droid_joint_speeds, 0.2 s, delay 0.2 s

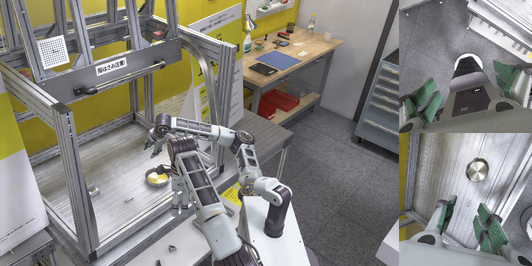R joints 59 94 -42 99 -104 91 -43, 504 -667 363, 28 -29 -91, -67 62 -40, 48. L joints 154 15 -103 86 -29 101 -110, 351 -43 625, 0 0 -100, 0 -100 0, 112. Torso joints 344. Camera 353 877 1555, -5 -82 -57, -100 2 5

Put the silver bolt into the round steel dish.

[-0.15, -0.42, -0.09, -0.45, -0.05, -0.05, -0.14, 0.57, 0.00, 0.00, 0.00, 0.00, 0.00, 0.00, 0.00, 0.00, 0.000]
